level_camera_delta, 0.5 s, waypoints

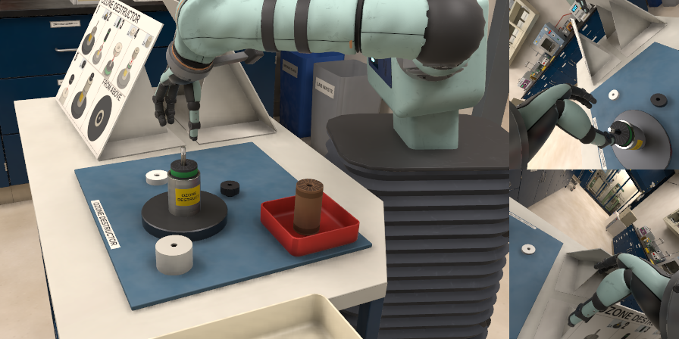R -81 227 1118, 0 100 0, -100 0 -6, 81, tips 13 -10 103, 18 89 104, 3 90 105. L -105 313 801, 0 100 0, 61 0 -79, 62, tips 13 -2 105, 18 -77 105, 3 -77 105. Base. Camera 1341, 1 43 90, 100 -3 0

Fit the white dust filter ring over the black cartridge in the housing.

R499501500 L460537580500519499500t500500500i500500500m500500500 B500500500
